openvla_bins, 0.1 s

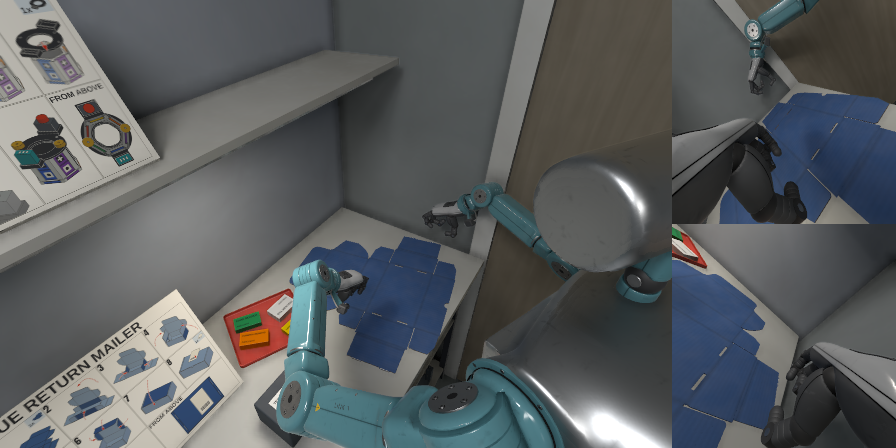R 340 27 1200, 0 76 65, -77 -42 49, 27, tips 16 18 107, 16 76 108, 6 44 74. L 48 212 991, 12 74 66, -64 57 -52, 26, tips 16 -18 106, 16 -76 107, 6 -43 74. Base. Camera 881, -6 -79 -61

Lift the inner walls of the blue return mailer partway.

128 133 132 128 128 128 72 128 128 128 128 128 128 128 128 128 129 134 132 128 128 128 71 128 128 128 128 128 128 128 128 128 128 128 128
